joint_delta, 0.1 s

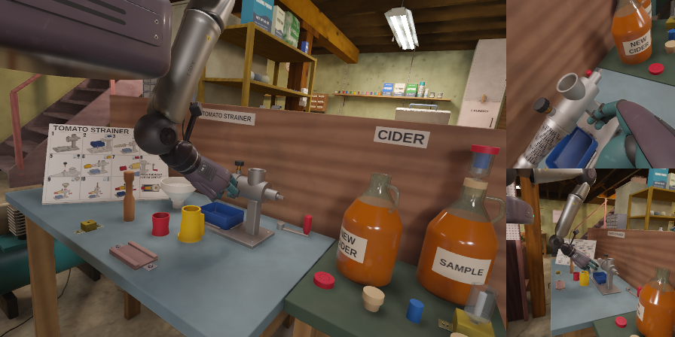R joints -13 80 7 122 20 -77 85, 471 107 917, 64 55 -54, 46 -83 -31, 76, tips 15 1 124, 23 92 126, 6 92 126, -10 40 66, -22 39 59. Torso joints 902. Camera -37 -335 1110, 82 53 -21, 56 -82 9

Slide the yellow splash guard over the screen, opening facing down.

R484522432497392473467499t500500500i500500500m500500500r500500499l500500499
